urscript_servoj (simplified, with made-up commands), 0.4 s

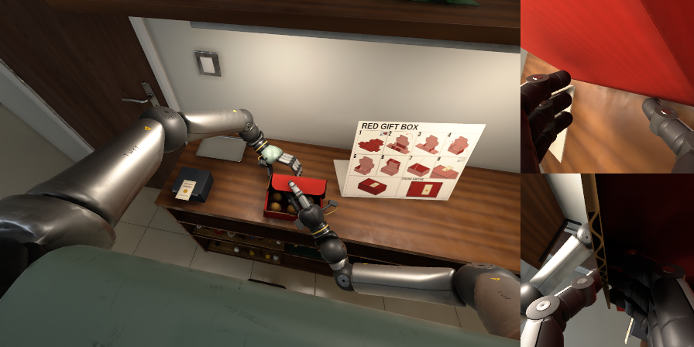R joints 37 37 -113 95 72 14 -150, 475 -26 152, 69 65 31, 42 -1 -91, 0, tips 0 -10 145, 23 4 145, 0 5 145, -23 5 145. L joints 76 13 -114 48 -39 64 52, 555 -16 82, -41 -75 -51, -18 62 -77, 69, tips 0 44 145, 23 -43 146, 0 -43 147, -23 -43 147. Torso joints 841. Base. Head 11 55. Camera 124 13 707, 56 11 -82, 19 -98 0
right: servoj([0.6449, 0.6485, -1.9715, 1.6551, 1.2553, 0.2420, -2.6094])
right: rq_move(255)
right: set_thumb([0.000, -0.010, 0.145])
right: set_index([0.023, 0.004, 0.145])
right: set_middle([0.000, 0.005, 0.145])
right: set_ring([-0.023, 0.005, 0.145])
left: servoj([1.3207, 0.2321, -1.9911, 0.8305, -0.6756, 1.1215, 0.9072])
left: rq_move(115)
left: set_thumb([0.000, 0.044, 0.145])
left: set_index([0.023, -0.043, 0.146])
left: set_middle([0.000, -0.043, 0.147])
left: set_ring([-0.023, -0.043, 0.147])
set_torso([0.841])
set_base([0.000, 0.000, 0.0000])
set_head([0.1910, 0.9591])

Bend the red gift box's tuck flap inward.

right: servoj([0.6720, 0.7141, -1.9803, 1.8072, 1.1731, 0.1078, -2.6030])
right: set_thumb([0.000, -0.003, 0.142])
right: set_index([0.023, 0.002, 0.144])
right: set_middle([0.000, 0.002, 0.144])
right: set_ring([-0.023, 0.002, 0.144])
left: servoj([1.3299, 0.2227, -2.0057, 0.8044, -0.6759, 1.1507, 0.9087])
left: rq_move(113)
left: set_thumb([0.000, 0.045, 0.146])
left: set_index([0.023, -0.042, 0.146])
left: set_middle([0.000, -0.042, 0.147])
left: set_ring([-0.023, -0.042, 0.147])
set_base([0.000, 0.000, -0.0003])
set_head([0.1889, 0.9570])
